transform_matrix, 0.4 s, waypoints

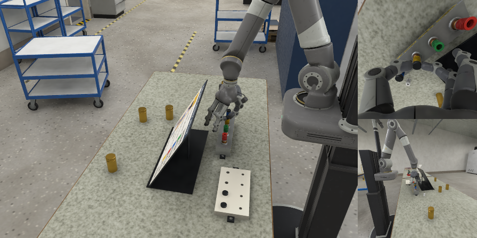R 393 -40 91, 0 0 -100, 64 77 1, 17, tips 0 -22 157, 30 94 176, 0 18 160, -30 94 177. Base. Camera 232 1167 854, 26 -80 -54, -95 -30 -2
matrix: -0.766 0.642 0.004 0.393 0.642 0.766 0.005 -0.040 0.000 0.006 -1.000 0.091; gripper: 0.017; thumb: 0.000 -0.022 0.157; index: 0.030 0.094 0.176; middle: 0.000 0.018 0.160; ring: -0.030 0.094 0.177
base: 0.000 0.000 0.000

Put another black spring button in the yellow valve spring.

matrix: -0.766 0.643 0.005 0.393 0.643 0.766 0.004 -0.040 -0.001 0.006 -1.000 0.089; gripper: 0.002; thumb: 0.000 -0.018 0.156; middle: 0.000 0.011 0.157
